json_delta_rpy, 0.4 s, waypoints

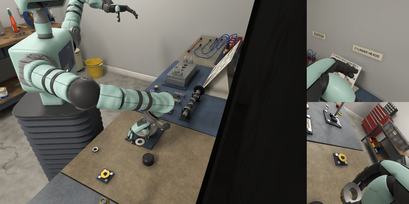R 427 -346 123, 0 -1 -100, -99 -11 0, 33, tips 13 15 105, 17 61 105, 3 60 105. L 378 157 499, 44 -73 -52, -89 -45 -11, 81, tips 13 10 103, 18 -89 104, 3 -89 105. Base. Camera 458 -918 727, 4 82 -58, 100 -5 0

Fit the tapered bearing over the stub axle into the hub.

{"right": {"position": {"x": 14.3, "y": 89.4, "z": 40.0}, "rotation": {"roll": 0.0, "pitch": 0.2, "yaw": -9.9}, "grip": 0.23, "thumb": {"thumb_x": 0.9, "thumb_y": 11.8, "thumb_z": -1.9}, "index": {"index_x": 0.4, "index_y": -7.8, "index_z": -1.7}, "middle": {"middle_x": 0.2, "middle_y": -2.5, "middle_z": -0.9}}, "left": {"position": {"x": -0.2, "y": 0.3, "z": 0.3}, "rotation": {"roll": 0.0, "pitch": -0.2, "yaw": 0.0}}, "base": {"forward": 0.2, "left": -0.2, "turn_left": 0.0}}
